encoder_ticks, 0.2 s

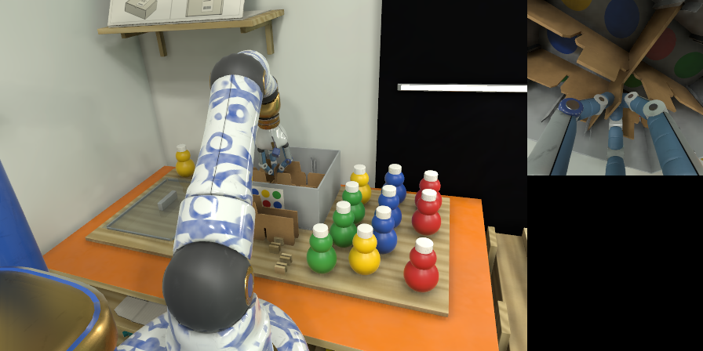R joints -14 52 4 61 -5 57 -72, 678 168 115, 17 2 -99, 0 100 2, 0, tips 0 -9 146, 6 4 146, -5 4 146. Torso joints 578. Base. Camera -252 -242 617, 80 39 -45, 39 -92 -9
1889,2639,2089,2745,1989,2702,1233,0,0,-9,146,6,4,146,-5,4,146,578,0,0,2048

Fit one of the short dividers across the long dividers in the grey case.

1889,2641,2089,2745,1989,2700,1233,1,0,-11,146,7,4,146,-6,4,146,577,0,0,2048
